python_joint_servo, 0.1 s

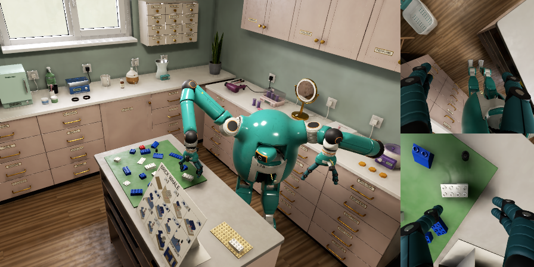R joints 52 139 -70 140 108 -49 -55, 200 -445 82, 0 2 -100, 34 94 2, 92, tips 0 -55 145, 12 54 147, -12 54 147. L joints 99 66 -50 111 -70 110 -18, 399 184 266, 0 -1 -100, 0 -100 1, 126, tips 0 75 145, 12 -74 147, -12 -74 147. Torso joints 467. Base. Camera 1511 -339 1105, -86 -4 -50, -8 100 5
right.servo_j([0.900, 2.418, -1.226, 2.450, 1.880, -0.852, -0.963])
right.gripper.move(0.092)
right.move_thumb(0.000, -0.055, 0.145)
right.move_index(0.012, 0.054, 0.147)
right.move_middle(-0.012, 0.054, 0.147)
left.servo_j([1.720, 1.155, -0.872, 1.932, -1.229, 1.913, -0.317])
left.gripper.move(0.126)
left.move_thumb(0.000, 0.075, 0.145)
left.move_index(0.012, -0.074, 0.147)
left.move_middle(-0.012, -0.074, 0.147)
torso.move(0.467)
base.move(0.000, 0.000, 0.000)

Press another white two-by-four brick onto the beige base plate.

right.servo_j([0.885, 2.481, -1.317, 2.458, 1.877, -0.791, -1.001])
right.move_thumb(0.000, -0.054, 0.145)
right.move_index(0.012, 0.053, 0.147)
right.move_middle(-0.012, 0.053, 0.146)
left.servo_j([1.721, 1.154, -0.873, 1.931, -1.231, 1.914, -0.317])
